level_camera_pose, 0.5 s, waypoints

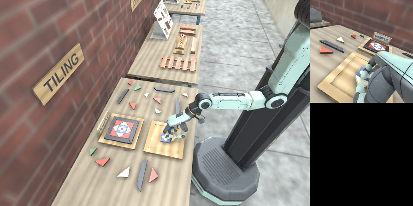R 109 855 524, -4 94 -34, -99 0 11, 10, tips 22 35 129, 24 75 131, 8 54 76, -13 51 67. Base. Camera 894, 0 74 68, 100 0 0
R527714381496594466401500511010t500500500i500500500m500500500r500500500 B500500500

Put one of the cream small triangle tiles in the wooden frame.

R527716382497594466400500510000t500505497i501493497m500499501r500499500 B500500501
